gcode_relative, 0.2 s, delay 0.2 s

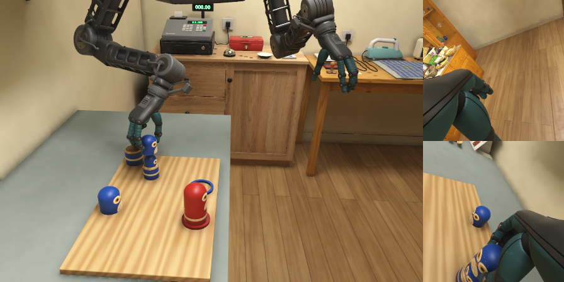R 280 -349 941, 0 1 -100, 22 -97 -1, 41, tips 15 16 124, 24 73 126, 6 72 125, -10 42 56. L 490 146 1104, 0 0 -100, -100 0 0, 96, tips 15 12 123, 21 -106 124, 4 -106 125, -13 -107 122. Base. Camera 1117 -647 1405, -75 47 -47, 52 85 1

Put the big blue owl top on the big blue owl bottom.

T1 G91 G1 X-0.1 Y0.6 Z-0.1 A0.0 B0.0 C0.0 S26.5
